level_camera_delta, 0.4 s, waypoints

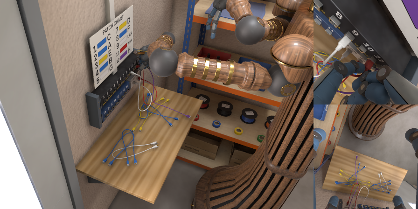R 385 661 1340, 13 97 -21, -71 -5 -70, 195, tips 0 -110 179, 109 0 179, 0 109 179, -109 0 179. L -46 933 1378, -48 81 33, -79 -57 25, 0, tips 0 -21 149, 10 -6 178, 0 24 105, -11 -6 179. Base. Camera 1254, 3 66 75, 100 -5 0

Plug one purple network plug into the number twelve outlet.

R499500500t500500500i500500500m500500500r500500500 L487499500500500501500t500495493i489510494m500502507r516510490 B500500500
